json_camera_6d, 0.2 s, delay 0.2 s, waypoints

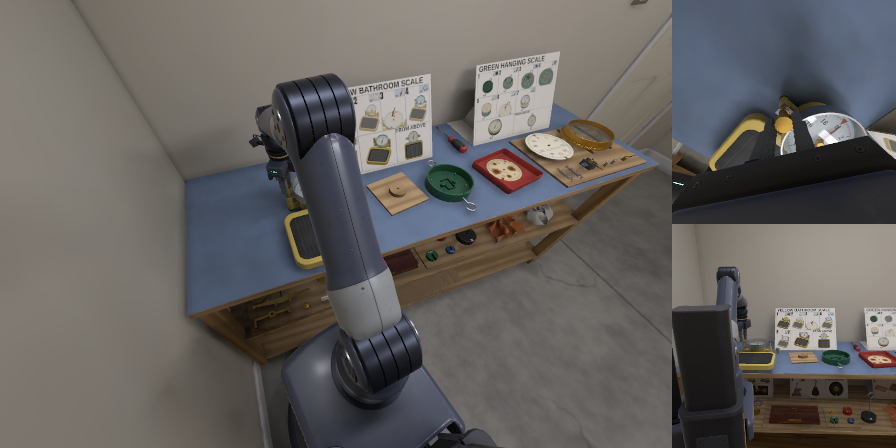R -154 -117 813, 1 62 78, 19 -77 61, 24. Base. Camera 675, 0 -61 -79
{"arm": {"position": [-0.154, -0.117, 0.813], "rotation": [-0.982, -0.143, 0.125, 0.190, -0.770, 0.610], "gripper": 0.024}, "base": [0.000, 0.000, 0.000]}

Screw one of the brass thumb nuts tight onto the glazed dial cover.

{"arm": {"position": [-0.154, -0.117, 0.814], "rotation": [-0.783, -0.481, 0.394, 0.622, -0.620, 0.479], "gripper": 0.019}, "base": [0.000, 0.000, 0.000]}
